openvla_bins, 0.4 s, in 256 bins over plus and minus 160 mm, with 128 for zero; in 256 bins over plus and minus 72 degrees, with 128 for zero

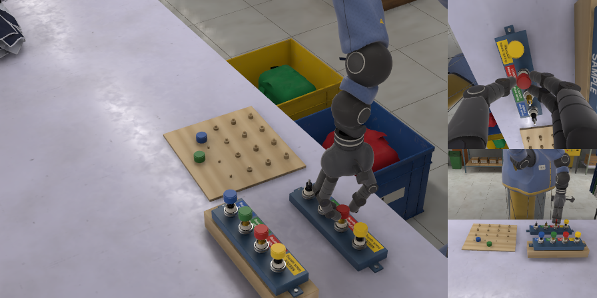R 264 125 1634, 5 78 62, -98 17 -14, 22, tips 0 -23 177, 15 22 179, -15 22 178. Base. Camera 2124, -4 -78 -62

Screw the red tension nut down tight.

128 128 128 128 125 126 8 128 136 125 128 123 126 128 123 126 128 128 128
